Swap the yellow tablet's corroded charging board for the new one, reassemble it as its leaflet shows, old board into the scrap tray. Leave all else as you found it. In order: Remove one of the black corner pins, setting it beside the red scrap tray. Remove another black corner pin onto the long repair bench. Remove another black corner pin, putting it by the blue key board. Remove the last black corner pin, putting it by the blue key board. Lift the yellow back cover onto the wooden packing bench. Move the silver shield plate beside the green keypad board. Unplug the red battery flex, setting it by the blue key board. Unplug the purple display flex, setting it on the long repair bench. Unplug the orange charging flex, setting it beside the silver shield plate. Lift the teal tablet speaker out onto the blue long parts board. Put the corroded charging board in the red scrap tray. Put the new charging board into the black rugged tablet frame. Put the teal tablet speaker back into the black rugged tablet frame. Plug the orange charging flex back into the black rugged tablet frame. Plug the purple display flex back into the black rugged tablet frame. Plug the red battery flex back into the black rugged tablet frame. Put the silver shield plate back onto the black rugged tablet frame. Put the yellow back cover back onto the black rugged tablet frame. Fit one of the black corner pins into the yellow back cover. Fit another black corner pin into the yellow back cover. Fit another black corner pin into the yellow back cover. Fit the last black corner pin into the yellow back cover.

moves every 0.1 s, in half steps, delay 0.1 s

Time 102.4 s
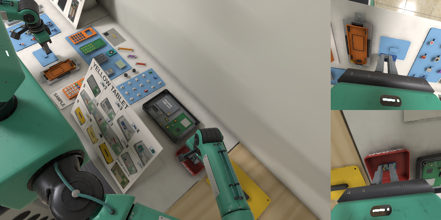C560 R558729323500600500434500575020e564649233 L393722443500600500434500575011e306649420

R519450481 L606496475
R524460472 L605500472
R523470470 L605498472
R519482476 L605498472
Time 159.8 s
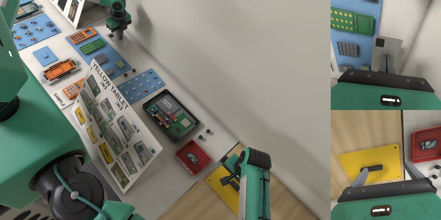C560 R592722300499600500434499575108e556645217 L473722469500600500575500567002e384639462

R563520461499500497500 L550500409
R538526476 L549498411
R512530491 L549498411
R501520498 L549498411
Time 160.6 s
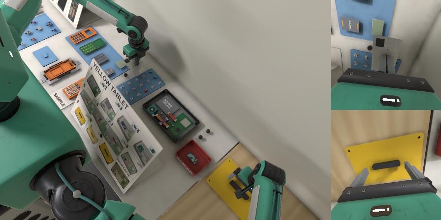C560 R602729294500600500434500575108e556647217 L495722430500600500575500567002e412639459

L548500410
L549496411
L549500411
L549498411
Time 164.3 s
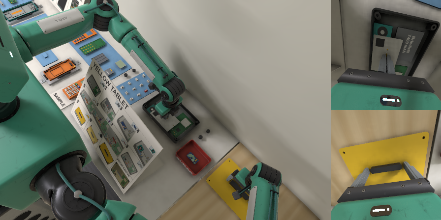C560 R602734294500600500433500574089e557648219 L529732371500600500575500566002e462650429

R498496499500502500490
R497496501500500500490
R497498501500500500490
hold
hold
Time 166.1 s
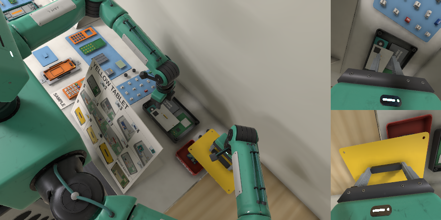C560 R578720326500600500434500575089e565645236 L521723384500600500550500587032e451643440

R430496589 L466498552500462500500
R431496587 L467498550500464500500
R431496587e517504592 L466498552502464501500e462496528
R431496587501498498500e512500596 L465498551502464501500e458492526
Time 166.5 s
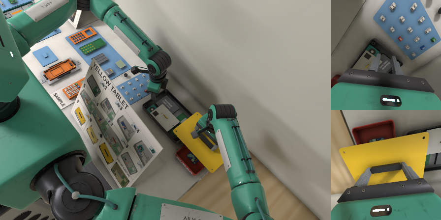C560 R562720348500600500434500575089e569646254 L513722397500600500520500598032e441642447

R432496585e507504597 L466500549500464500500e457496525
R429496586e501506599 L466500549500464500500e453502523
R429496586e496508600 L466498549499464502500e454498522
R434496582e491504600 L465498551499462502500
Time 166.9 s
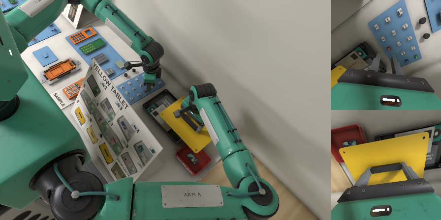C560 R549720364500600500433500574089e570647275 L507723406500600500496500600032e431641453

R442496573 L467498550500464500500
R456502553 L466500549500464500500
R473508533 L467498550500462500500
R487506513 L467498548502464501500e459494513
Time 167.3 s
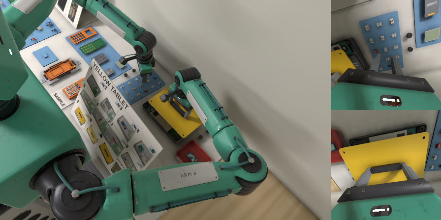C560 R539721376500600500433500574089e568648289 L500723418500600499468501595032e420641457

L468498549502464501500
L468498549500464500500
R500496500 L468498549500464500500
L471506541500468500500
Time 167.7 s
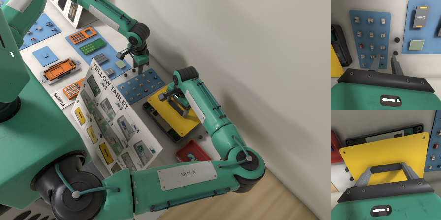C560 R539721377500600500433500574089e568649290 L493723428500600500444500583032e410641460

L478514533500472500500
L486524520502484501500
L493530508
L497522501500500500500
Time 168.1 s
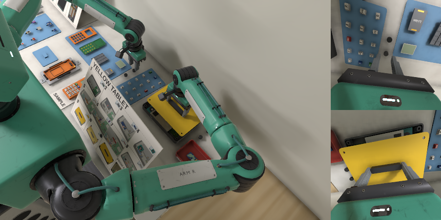C560 R539721377500600500433500574089e568649290 L490728434500600500433500575032e406643461

R499498497
L498498499
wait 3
R499498497 L499498497
R500498496
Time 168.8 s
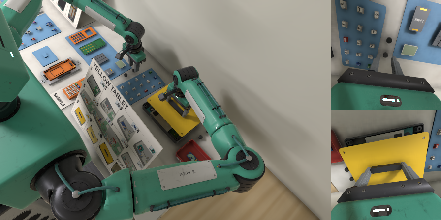C560 R539721377500600500433500574089e568649290 L490729434500600500433500575032e406644461

hold
L499498497
hold
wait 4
R490502494 L500512500
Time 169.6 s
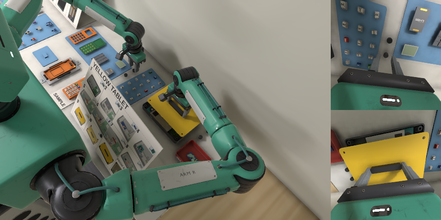C560 R539721377500600500433500574089e568649290 L490729433500600500434500575032e406644461

R480508490 L500526500e511508497
R477512488 L500526500
R477512488 L499516497
R486516489
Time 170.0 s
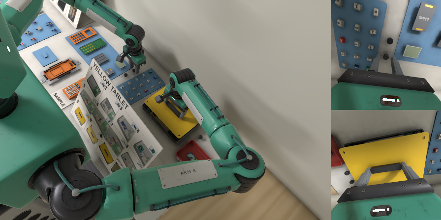C560 R535724375500600500433500574089e568650290 L490734434500600500433500575032e408646460

R494512494 L499498497501500498468
R498512496
R498510499
R500510500
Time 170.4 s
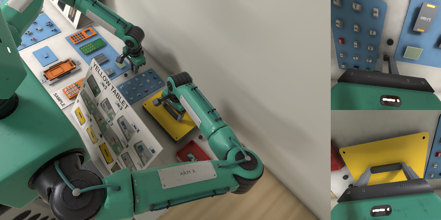C560 R534727374500600500433500574089e567651290 L490734433500600500433500575016e408646460

R498508499
hold
hold
hold
hold
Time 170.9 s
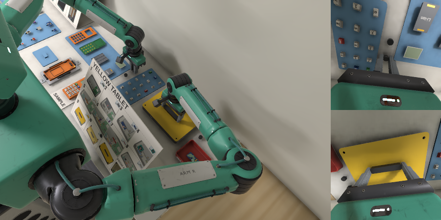C560 R534728374500600500433500574089e567652290 L490734434500600500433500575016e408646460

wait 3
R498498499500498500519 L498482499
R500496500 L501462498
R501480498 L513442489
R509464494500500500460 L528434477
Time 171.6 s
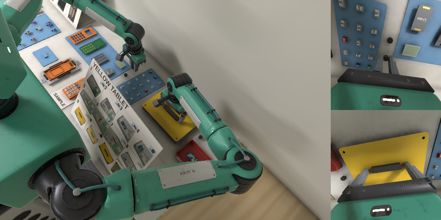C560 R534726375500600500432500574108e567651290 L492725432501600500433500575016e407643460

R537468481500502500460 L551448458e560478485
R566482468500502500460 L572472443e587486476
R590492459500500500460e510488445 L583490436
R600496455500500500474 L585496437
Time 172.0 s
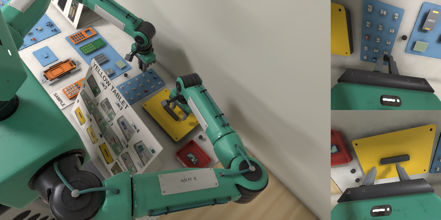C560 R550722368500600500433500574032e569649280 L508720421500600500434500575016e423639456

R598498454 L582498437
R595500455 L579500438
R593500458 L575498442
R581506462500502500500e500498472 L563500449500500500500
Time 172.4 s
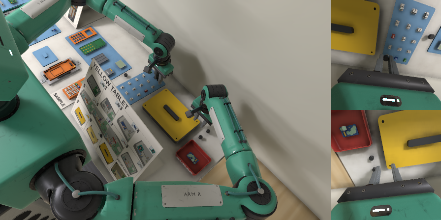C560 R568723359499600500433500574032e570648268 L523720409500600500433500575016e441642447

R552520475 L544510466
R522528490 L522520483
R501520498499500497500 L505516496
R497506501
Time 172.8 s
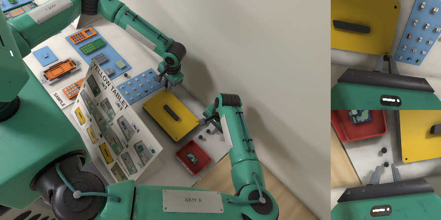C560 R576728356500600500434500575032e570649266 L530723404500600500433500575016e448645442

hold
hold
R497496501
hold
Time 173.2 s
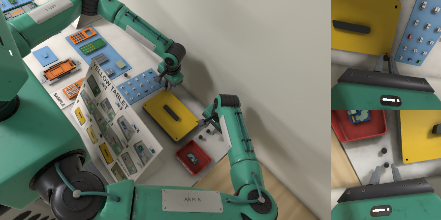C560 R576728356500600500434500575032e570650265 L530723404500600500434500575016e448645442

R496496502
R495496504 L496498502
hold
hold
